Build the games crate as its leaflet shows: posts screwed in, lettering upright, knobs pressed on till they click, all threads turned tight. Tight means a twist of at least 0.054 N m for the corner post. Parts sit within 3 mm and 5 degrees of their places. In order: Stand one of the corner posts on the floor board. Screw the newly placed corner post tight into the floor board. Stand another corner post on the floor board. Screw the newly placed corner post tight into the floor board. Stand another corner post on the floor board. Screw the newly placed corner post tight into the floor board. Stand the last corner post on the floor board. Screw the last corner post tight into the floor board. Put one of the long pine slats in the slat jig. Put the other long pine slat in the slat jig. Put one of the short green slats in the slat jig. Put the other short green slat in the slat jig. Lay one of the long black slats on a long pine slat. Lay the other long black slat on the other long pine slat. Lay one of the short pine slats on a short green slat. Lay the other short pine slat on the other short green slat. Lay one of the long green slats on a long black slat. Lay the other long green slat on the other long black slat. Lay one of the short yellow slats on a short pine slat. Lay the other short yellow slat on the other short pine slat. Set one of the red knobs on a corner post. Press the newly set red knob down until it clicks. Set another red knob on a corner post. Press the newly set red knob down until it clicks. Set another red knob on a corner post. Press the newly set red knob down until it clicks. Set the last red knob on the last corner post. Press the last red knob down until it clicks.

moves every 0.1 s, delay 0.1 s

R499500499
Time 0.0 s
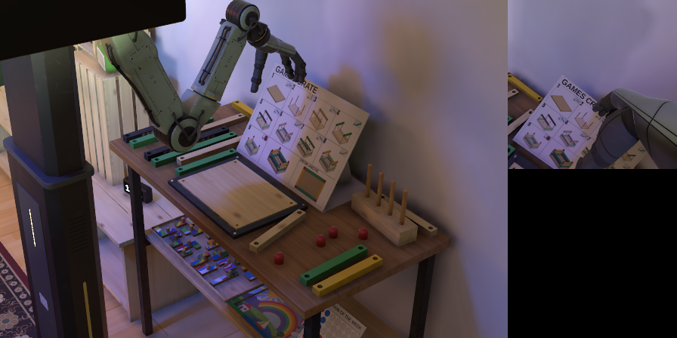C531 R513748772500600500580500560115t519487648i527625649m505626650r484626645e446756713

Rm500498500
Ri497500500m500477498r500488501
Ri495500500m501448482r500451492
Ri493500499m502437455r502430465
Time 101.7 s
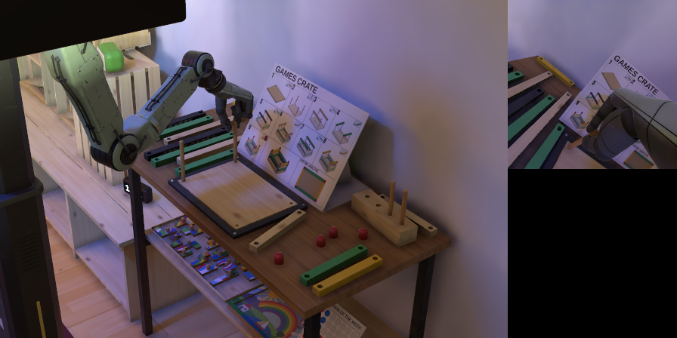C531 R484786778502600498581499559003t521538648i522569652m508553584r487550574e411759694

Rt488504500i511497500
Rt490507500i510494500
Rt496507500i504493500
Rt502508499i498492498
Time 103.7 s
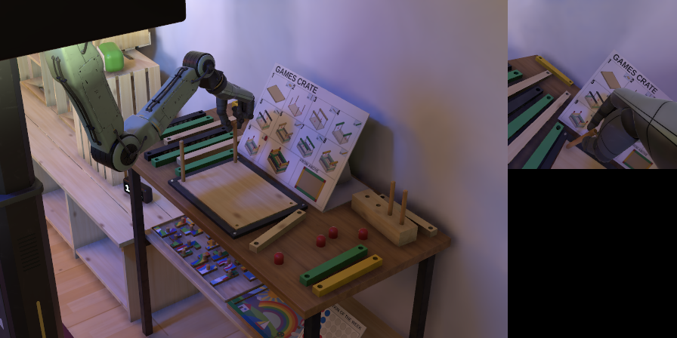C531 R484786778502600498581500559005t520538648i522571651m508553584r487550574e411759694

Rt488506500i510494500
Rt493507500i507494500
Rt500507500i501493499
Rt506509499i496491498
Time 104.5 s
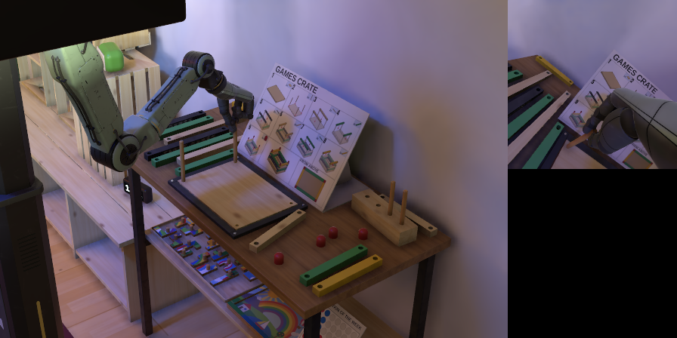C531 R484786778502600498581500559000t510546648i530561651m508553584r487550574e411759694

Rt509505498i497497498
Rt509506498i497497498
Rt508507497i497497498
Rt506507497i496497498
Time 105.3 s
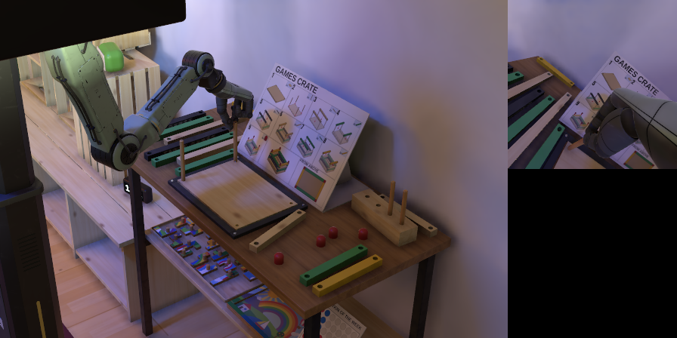C531 R484786779502600498581499559000t521545647i523560650m508553584r487550574e411759694

Rt499493500
Rt496496500i503508500
Rt490501500i508500500
Rt488505500i511496500
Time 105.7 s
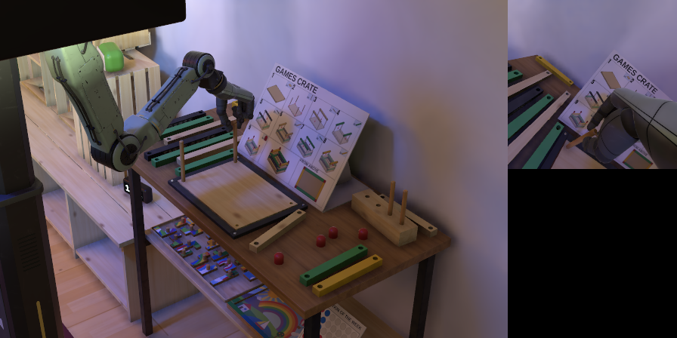C531 R485786777502600498581500559005t518538647i524571651m508553584r487550574e411759694

Rt490506500i509494500
Rt497507500i503493499
Rt504508500i498492499
Rt508509499i495491498
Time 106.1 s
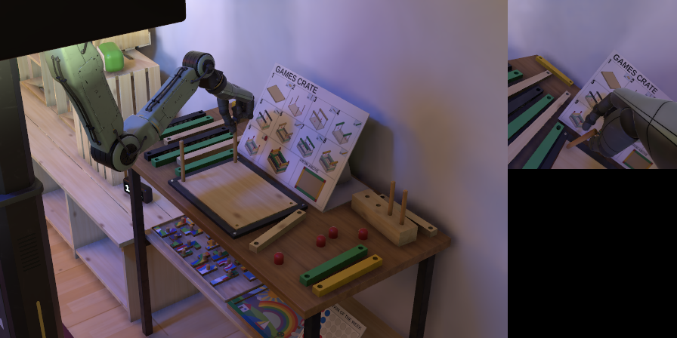C531 R484786778502600498581500559000t508545648i533564650m508553584r487550574e411759694

Rt508505500i496494499
Ri497496499
Rt507504499
Rt508505498i497496498
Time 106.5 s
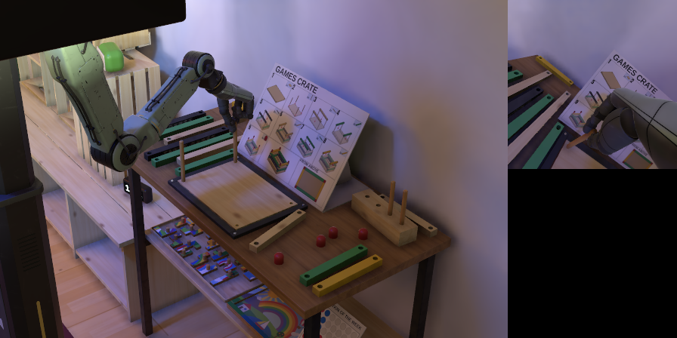C531 R484786778502600498581500559000t511546648i529562651m508553584r487550574e411759694

Rt509505498i496496498
Rt509506498i496496498
Rt507506498i496496498
Rt505506497
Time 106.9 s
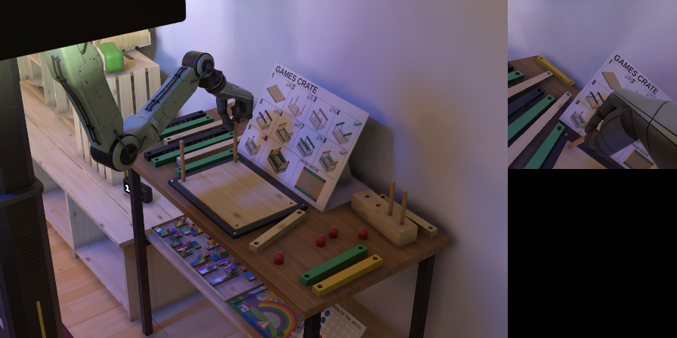C531 R484786778502600498581500559000t519545648i525563651m508553584r487550574e411759694

hold
Rt499496501i498505501
Rt499493501i498508501
Rt499491501i498509501
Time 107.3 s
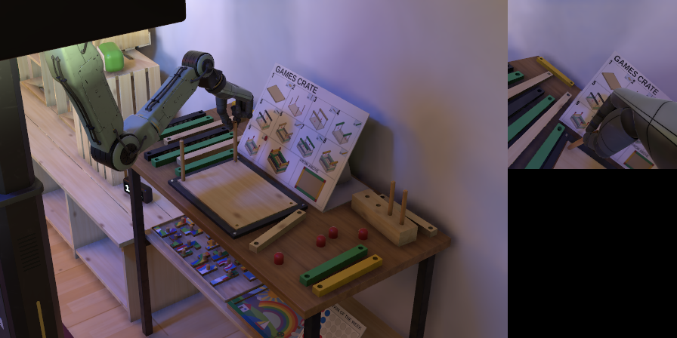C531 R484786779502600498581499559000t522545647i522565650m508553584r487550574e411759694

Rt497494500i501505500
Rt492499500i506500500
Rt488504500i510496500
Rt489507500i511494500
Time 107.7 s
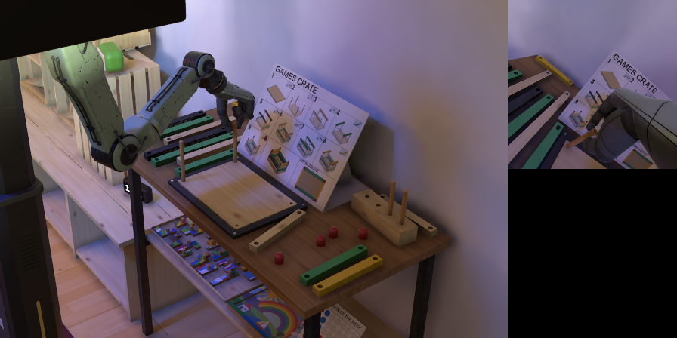C531 R484786778502600498581500559005t515538648i526571651m508553584r487550574e411759694

Rt494507500i506494500
R500502500t502507500i500493499
Rt506508499i495491498
R500501500t508508498i495491497
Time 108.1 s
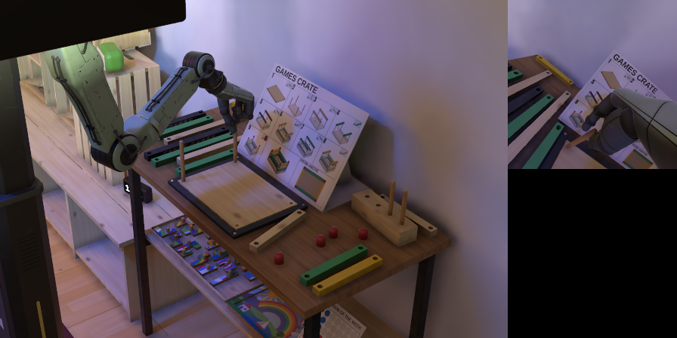C531 R484786778502600498581500559000t509546648i533563651m508553584r487550574e411759694

Rt508505499i497496498
hold
Rt508504499i497497499
Rt509505498
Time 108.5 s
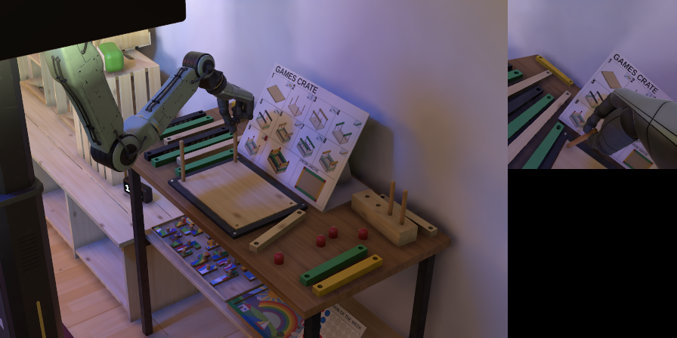C531 R484786778502600498581500559000t511546648i530562650m508553584r487550574e411759694

Rt509505498i496495498
Rt507506498i496494498
Rt505506498i496494498
Rt504505498
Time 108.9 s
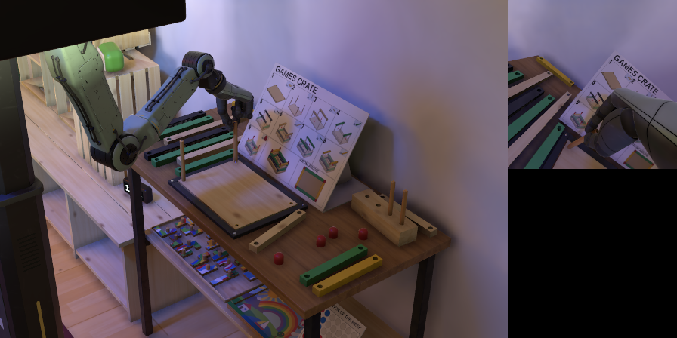C531 R484786778502600498581499559000t520546648i524564651m508553584r487550574e411759694

Ri499495498
Rt499494500i499506500
Rt499491501i499509501
Rt497491501i499509501
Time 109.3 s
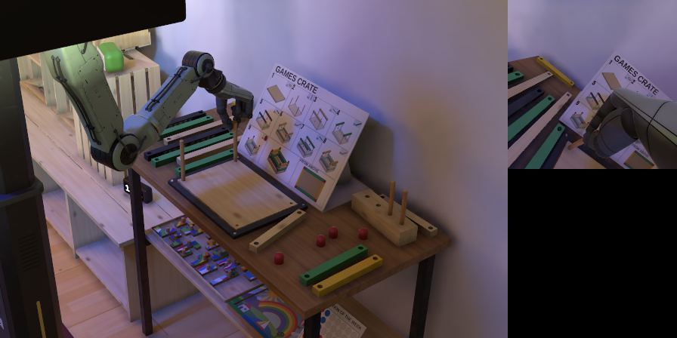C531 R484786779502600498581499559000t522544647i522565650m508553584r487550574e411759694

Rt494496500i504503500
Rt490501500i509498500
Rt488506500i511495500
Rt491507500i507494500
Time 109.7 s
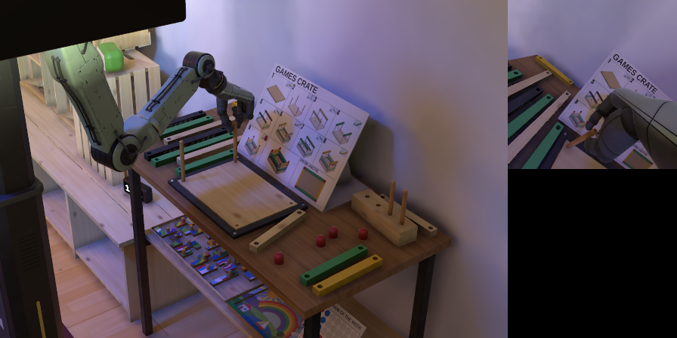C531 R484786778502600498581500559004t513539648i529570651m508553584r487550574e411759694

Rt498507500i502493499
Rt505508499i497492498
Rt508509499i495491498
Rt508505500i496495499
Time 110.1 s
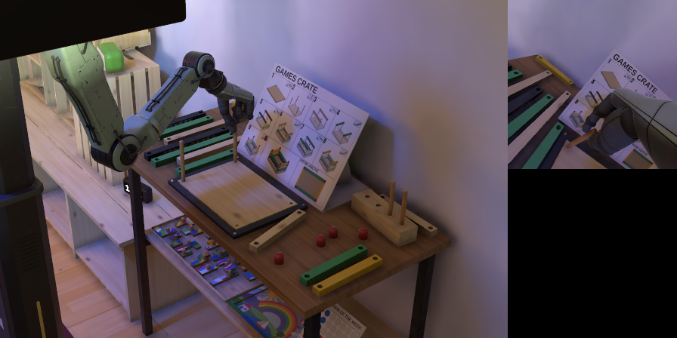C531 R484786777502600498581500559000t509546648i531561650m508553584r487550574e411759694

hold
Rt508505499
Rt508505498i497496498
Rt509505498i496496498
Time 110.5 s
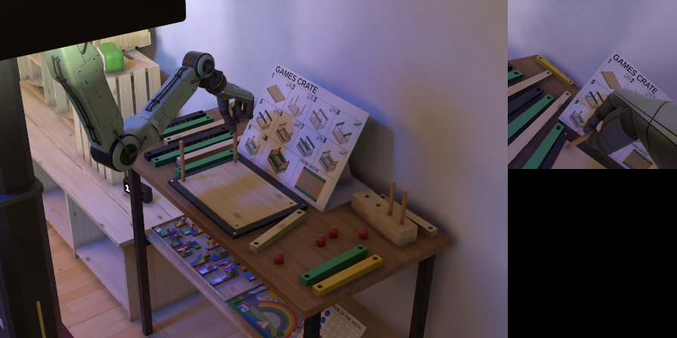C531 R484786778502600498581500559000t511545648i529562651m508553584r487550574e411759694

Rt510506498i496496498
Rt508508497i496497498
Rt506508497
hold
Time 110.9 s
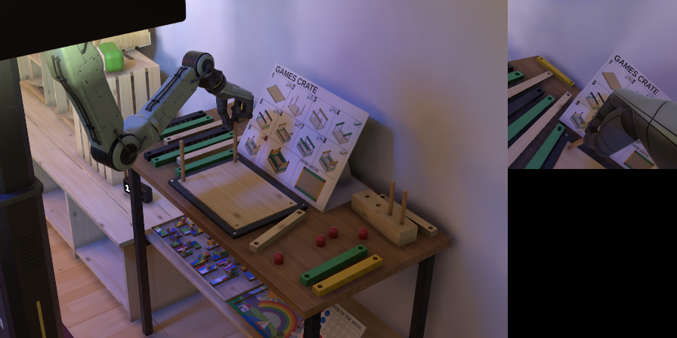C531 R484786779502600498581499559000t521545648i524560650m508553584r487550574e411759694

Rt499496500i498508501
Rt499493500i498511501
Rt499493500i498512501
Rt496495500i501508500
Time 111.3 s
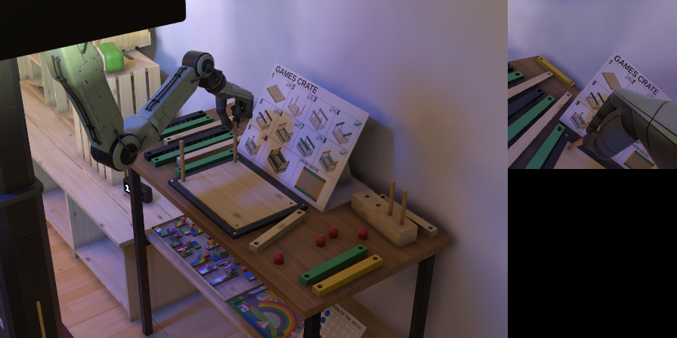C531 R484786778502600498581499559000t521541647i522567651m508553584r487550574e411759694

Rt491499500i507501500
Rt488504500i511496500
Rt489507500i510493500
Rt496507500i505493499
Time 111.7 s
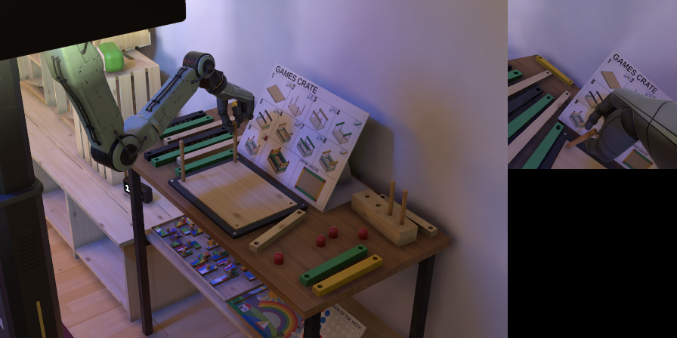C531 R484786778502600498581500559002t510540648i531569651m508553584r487550574e411759694

Rt503508500i499492499
Rt507509499i495491498
Rt508506500
Ri497496499
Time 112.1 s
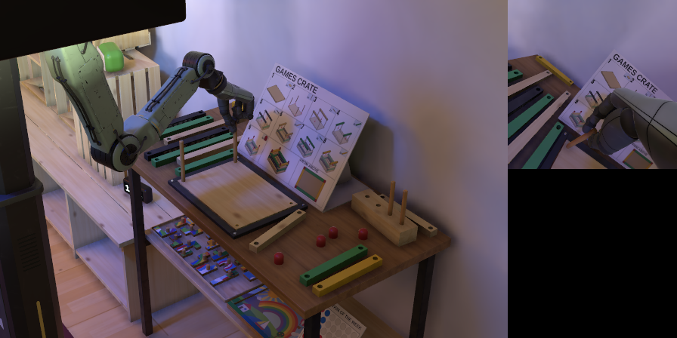C531 R484786777502600498581500559000t510547648i531561650m508553584r487550574e411759694

Rt507504499i497497499
Rt507504499i497498499
Rt508504498i497498498
Rt508505497i497498498
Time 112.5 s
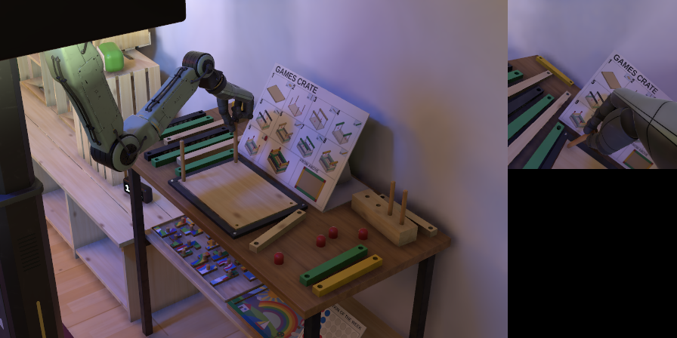C531 R484786778502600498581500559000t514545649i527561650m508553584r487550574e411759694

Rt507506497i497498498
Ri497499499
Rt504506498
R502502497t501497500i497509502
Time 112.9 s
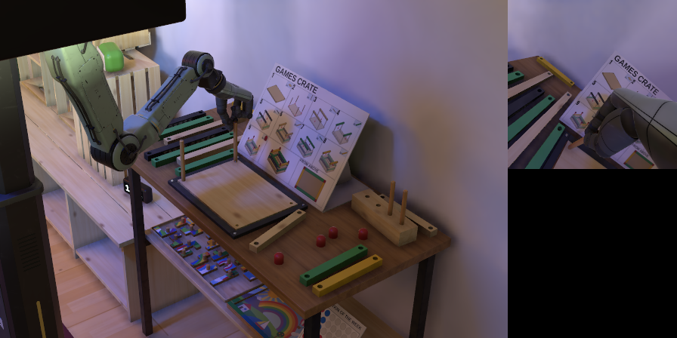C531 R484786779502600498581499559000t520545647i524558649m508553584r487550574e411759694

Rt502495500i498512502
Rt502493500i498514502
Rt499495500i499513501
Rt493498501i504509501
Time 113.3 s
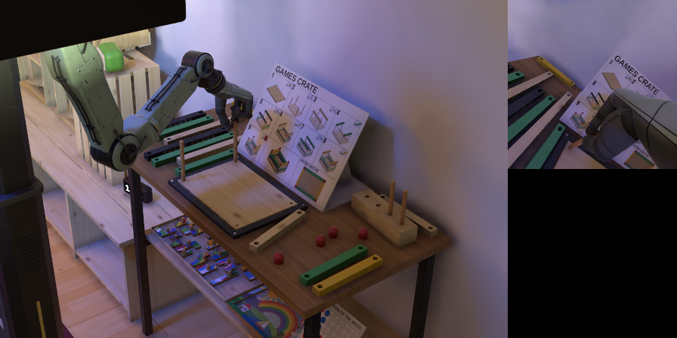C531 R484786779502600498581499559001t521539647i523564651m508553584r487550574e411759694

Rt488503500i509501499
Rt488507500i511496500
Rt493507500i507494500
Rt500507500i501493499
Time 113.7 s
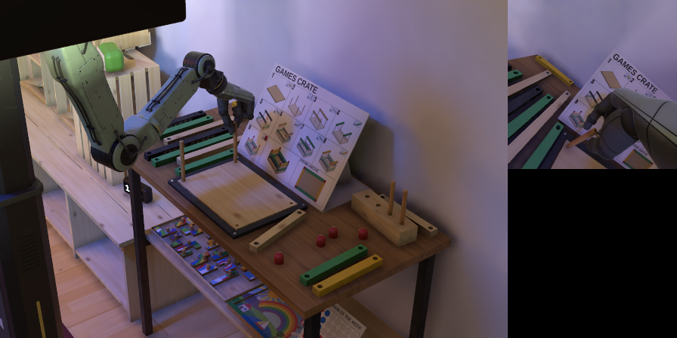C531 R485786778502600498581500559000t508542648i533568651m508553584r487550574e411759694

Rt506508499i496491498
Rt508509499i495491498
Rt508505500i496495499
Rt507504499i497497499
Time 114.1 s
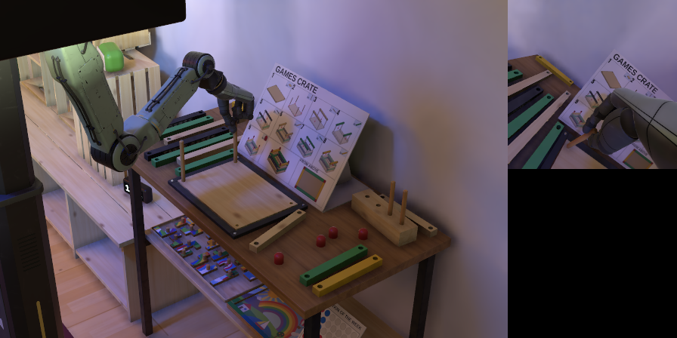C531 R484786777502600498581500559000t510547648i530561651m508553584r487550574e411759694

hold
Rt507505498
Ri498497498
Rt506506498
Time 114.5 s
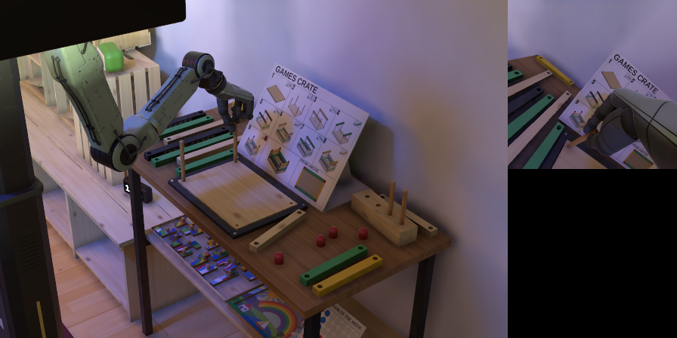C531 R484786778502600498581500559000t514545648i529562651m508553584r487550574e411759694

Rt505506498i497497498
hold
Rt503505498
Rt500504498
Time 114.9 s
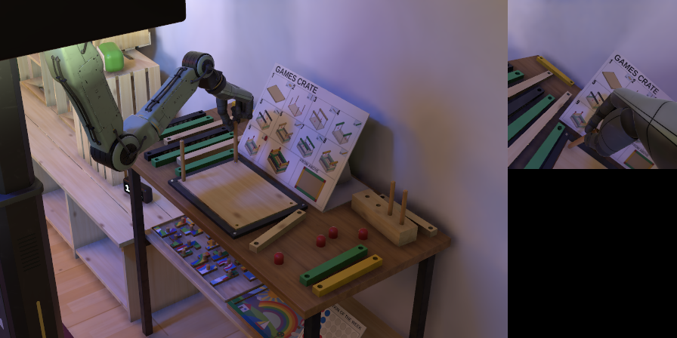C531 R484786778502600498581500559000t519546648i525563650m508553584r487550574e411759694

Rt497498500i501502500
Rt495493501i502507501
Rt495493500i501508501
Rt499495500i499506501
Rt503497500i497503500
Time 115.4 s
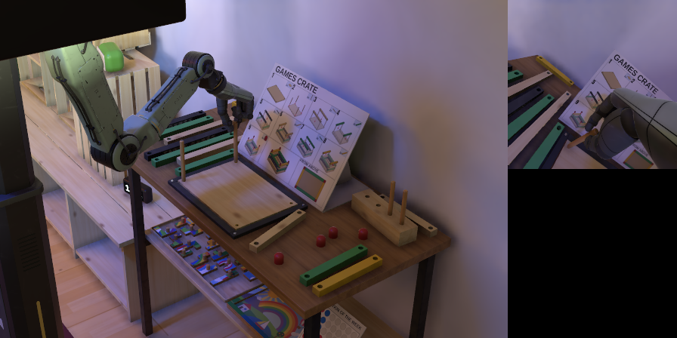C531 R484786778502600498581500559001t515540648i527569651m508553584r487550574e411759694

Rt505498500i496501500
Rt499500500i501500500
Rt499501500i500501500m500500502r500499502
Rt501501501i498502499m500499505r500498505
